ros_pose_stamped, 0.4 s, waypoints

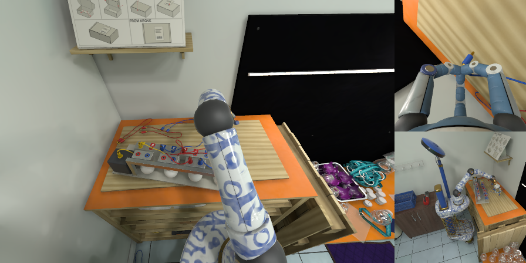R 677 -55 985, 33 -38 -86, -9 90 -43, 0, tips 0 -4 134, 7 5 133, -7 4 135. Base. Head -3 46. Camera 21 147 1597, 70 -3 -72, -5 -100 0
pose: {position: {x: 0.6770, y: -0.0554, z: 0.9854}, orientation: {x: -0.081, y: 0.962, z: -0.210, w: 0.155}}
gripper: {position: 0.0000}
thumb: {thumb_x: 0.0000, thumb_y: -0.0041, thumb_z: 0.1339}
index: {index_x: 0.0066, index_y: 0.0046, index_z: 0.1335}
middle: {middle_x: -0.0067, middle_y: 0.0044, middle_z: 0.1346}
base: {forward: 0.0000, left: 0.0000, turn_left: 0.000}
head: {pan: -0.049, tilt: 0.798}

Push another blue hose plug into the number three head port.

pose: {position: {x: 0.6912, y: -0.0918, z: 0.9434}, orientation: {x: -0.161, y: 0.948, z: -0.268, w: 0.057}}
gripper: {position: 0.0001}
thumb: {thumb_x: 0.0000, thumb_y: 0.0043, thumb_z: 0.1273}
index: {index_x: -0.0036, index_y: -0.0020, index_z: 0.1252}
middle: {middle_x: 0.0055, middle_y: -0.0034, middle_z: 0.1247}
base: {forward: -0.0001, left: 0.0001, turn_left: 0.001}
head: {pan: -0.063, tilt: 0.800}
